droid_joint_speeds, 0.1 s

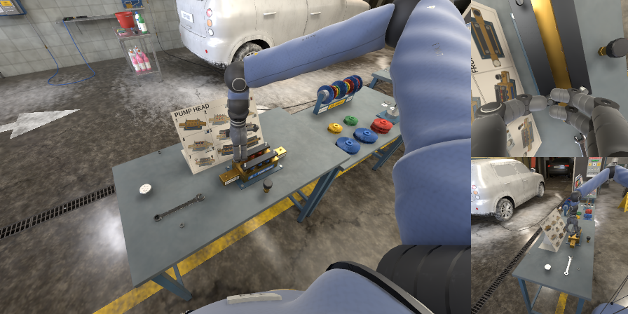R joints 109 37 -119 116 -68 6 -10, 682 -181 104, 0 0 -100, -100 6 0, 3, tips 0 -15 159, 15 11 160, -15 10 160. Torso joints 719. Base. Head -15 46. Camera 134 -26 695, 67 -18 -72, -26 -97 0

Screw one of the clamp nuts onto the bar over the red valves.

[-0.10, 0.04, 0.16, -0.01, -0.13, -0.04, 1.71, 1.00, 0.000, 0.000, 0.000, 0.000, 0.000, 0.000, 0.000, 0.000, 0.000, -0.003, 0.000, 0.000, 0.00, 0.00, 0.00]
